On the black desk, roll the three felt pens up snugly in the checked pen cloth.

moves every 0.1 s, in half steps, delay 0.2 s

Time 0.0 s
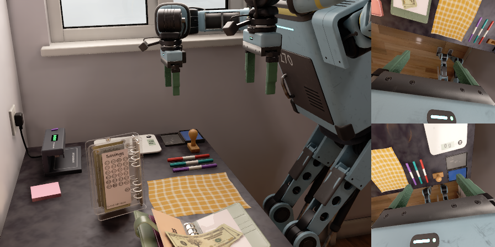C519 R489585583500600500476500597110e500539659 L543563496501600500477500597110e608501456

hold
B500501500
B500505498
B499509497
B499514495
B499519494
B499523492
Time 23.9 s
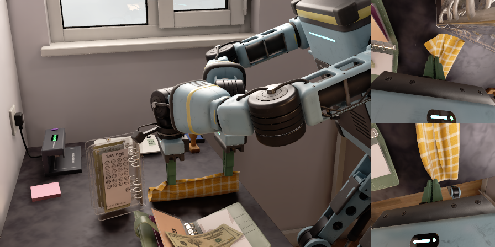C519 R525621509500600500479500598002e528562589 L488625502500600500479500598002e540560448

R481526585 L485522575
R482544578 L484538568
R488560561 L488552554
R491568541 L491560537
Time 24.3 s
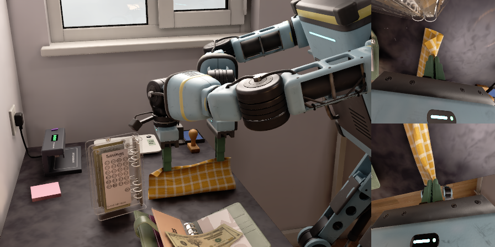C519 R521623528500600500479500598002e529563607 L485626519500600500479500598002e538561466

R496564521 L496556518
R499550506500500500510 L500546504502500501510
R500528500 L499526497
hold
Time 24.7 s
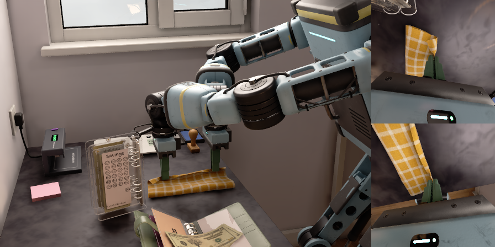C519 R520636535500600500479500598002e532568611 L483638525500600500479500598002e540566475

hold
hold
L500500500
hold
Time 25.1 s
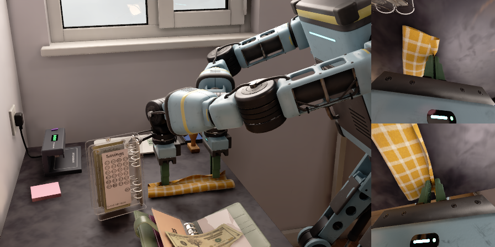C519 R520638535500600500479500598012e532569610 L483640525500600501479499598005e540567475

hold
R501500503500500500506 L500500504500500500506
R496500518 L497500520
R491496534499500502514 L492498535500500500513
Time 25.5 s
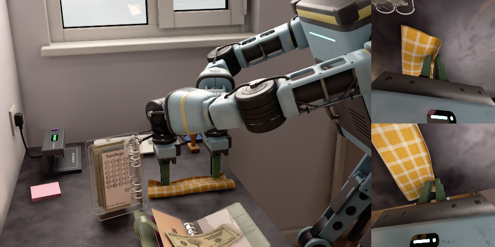C519 R520638535500600500479500598012e532569611 L483640525500600501479499598018e540567476

R491480534499500506500 L491482537
R492464521497500512514 L495466523500500500514
R498458485498500515500 L505458489
R504464448498500515513 L513462456500500500513e483484424
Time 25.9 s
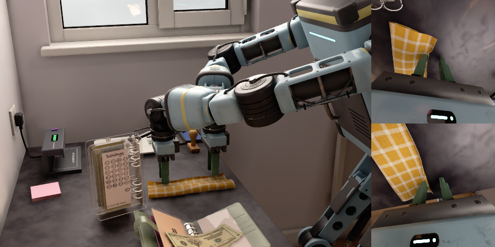C519 R518635541497600499479500598038e533566618 L482637532500600501479499598038e540564483

R507484424498500515500 L518480436
R507502420498500515500 L523500432
R508510430 L522512438
R507508446 L515508453
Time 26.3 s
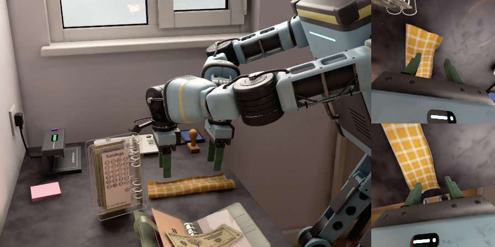C519 R519630530486599497479500598058e530566607 L485631522499600500479499598058e539563465

R503504472 L508504475
R501502491
hold
hold
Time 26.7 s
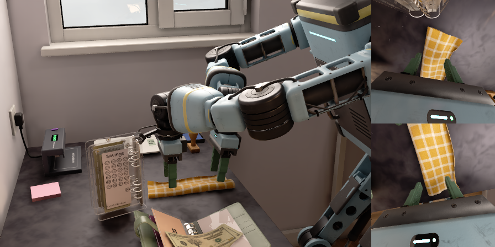C519 R520631520483599497479499598058e530567599 L488633514500600501479499598058e540565458

R501518498 L499516497
R502532497 L500532496
R501534498 L502536497
R498526499499500502494 L501526498500500500494
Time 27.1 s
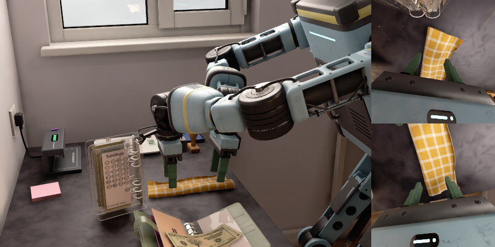C519 R520634520483599497479500598058e530569599 L488635514500600501479499598058e540566458

R500518500 L500516500
R500508500500500500483 L500510500500500500484
R501502498 L499504497
R500502496500500500493 L500502496500500500493
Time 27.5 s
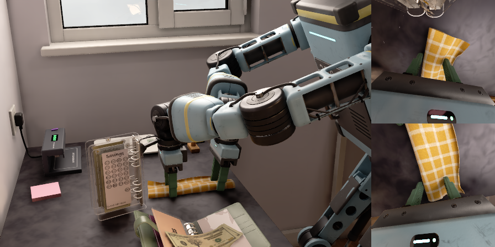C519 R520638520483598496479500598052e531570599 L488640513500600501479499598052e541568459

R501500494 L501500494
R501500494500500500495 L501500494500500500495
R500500496 L500500496
R500500496500500500494 L502500497500500500494
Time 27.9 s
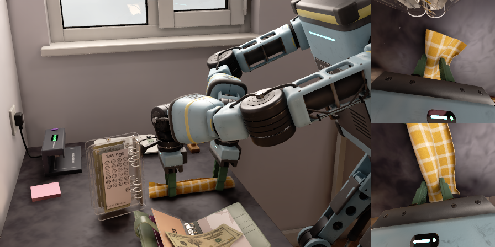C519 R520639519483598496479500598027e531571597 L488640512500600501479499598026e541568458

R500500496 L501500494
R501500494500500500494 L501500494500500500494
R501500494 L501500494
R503500495500500500494 L501504494500498500493
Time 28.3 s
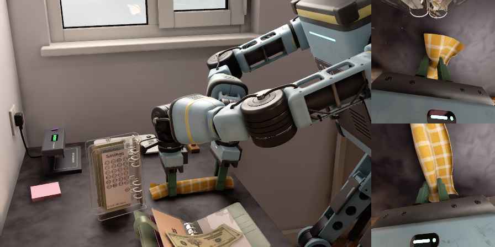C519 R520639518483598496479500598016e531571596 L488640511500600501479499598017e541568457

R500500496 L501504494
R500500496 L501502494
hold
R501500498
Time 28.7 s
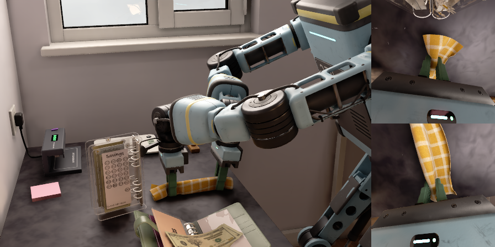C519 R521639517483598496479500598014e531571595 L489640510500600501479499598014e541568456

hold
hold
hold
R501486498486500496500 L499488497483500497500
R500468496469500493500 L501472494469500493500
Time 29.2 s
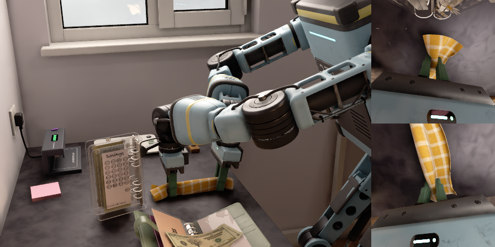C519 R521639517483598496479500598014e531571595 L489640510500600501479499598014e541568456

R502452489460500492500 L502452489460500492500e480456556
R505446477460500492500 L506446478460500492500
R506452466462500493500 L508452467461500490500
R507468462463500491500 L510472461461500490500
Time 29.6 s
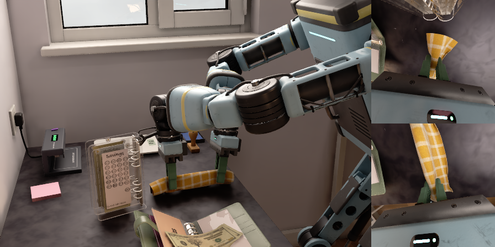C519 R521630514488595471479526594014e532571607 L489631507505597476479525595014e538561465

R506496466463500491500 L506498466461500490500
R505520477465500492500 L505520477465500492500
R500534496 L503534495
R497536512500500500500 L497536512500500500500
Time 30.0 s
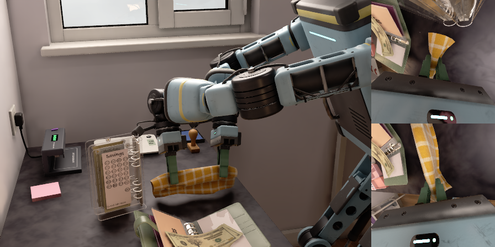C519 R523628507494585447482551584014e536576613 L491630500511586450482551584014e538560476

R494530529520500505500 L494532529518500504500
R490524543533500508500 L491524546533500508500
R489514549537500509500 L489514549537500509500
R489510549537500509500 L489510549537500509500
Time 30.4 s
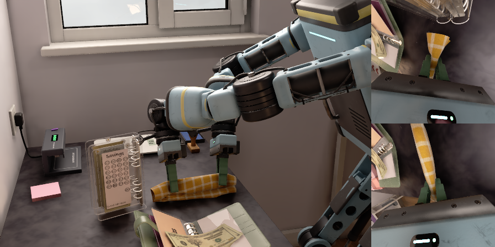C519 R522634513492589456480542589014e537577613 L489636506509591459481542589014e539563479

R491508546538502507500 L490508548537500509500e497502463
R491510541538502507500 L490508543537500509500e499506460
R492510535537500509500 L491508534537500509500e502512454
R494508529537500509500 L492508528538500507500e510518450
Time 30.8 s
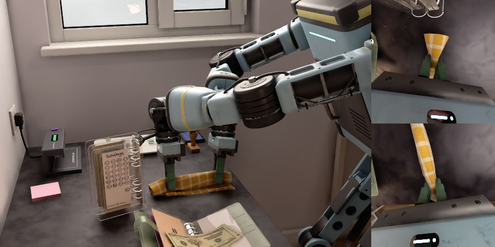C519 R519637523486597482479515597014e533572609 L487638516503599485479515597014e539565472

R496506521538500507500 L495506520539500510500e509520442
R498504515538500507500 L496504514539500510500
R500500507538500507500 L497498505539500510500
R502496501538500507500 L497496501537500509500
